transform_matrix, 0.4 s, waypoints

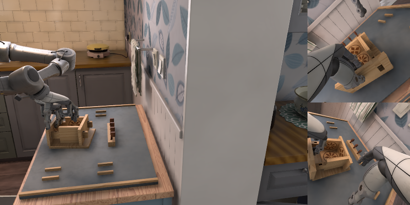R 562 -196 994, 0 0 -100, 77 64 0, 95, tips 10 -4 134, 26 107 136, 7 107 135, -11 43 71. L 478 -41 908, 2 0 -100, -100 3 -2, 7, tips 16 -37 134, 26 -60 135, 7 -60 135, -11 -46 60. Base. Camera 893 -1191 1467, 4 93 -37, 100 -4 0
right matrix: -0.642 0.766 0.003 0.562 0.766 0.642 0.000 -0.196 -0.002 0.002 -1.000 0.994; gripper: 0.095; thumb: 0.010 -0.004 0.134; index: 0.026 0.107 0.136; middle: 0.007 0.107 0.135; ring: -0.011 0.043 0.071
left matrix: -0.032 -0.999 0.024 0.478 -0.999 0.032 0.001 -0.041 -0.002 -0.024 -1.000 0.908; gripper: 0.007; thumb: 0.016 -0.037 0.134; index: 0.026 -0.060 0.135; middle: 0.007 -0.060 0.135; ring: -0.011 -0.046 0.060
base: 0.000 0.000 0.000

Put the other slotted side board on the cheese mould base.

right matrix: -0.642 0.766 0.002 0.562 0.766 0.642 0.000 -0.196 -0.001 0.002 -1.000 0.994; thumb: 0.009 -0.005 0.133
left matrix: -0.032 -0.999 0.024 0.498 -0.999 0.032 0.001 -0.042 -0.002 -0.024 -1.000 0.908; gripper: 0.000; thumb: 0.015 -0.056 0.127; index: 0.024 -0.051 0.132; middle: 0.006 -0.051 0.131; ring: -0.011 -0.045 0.061
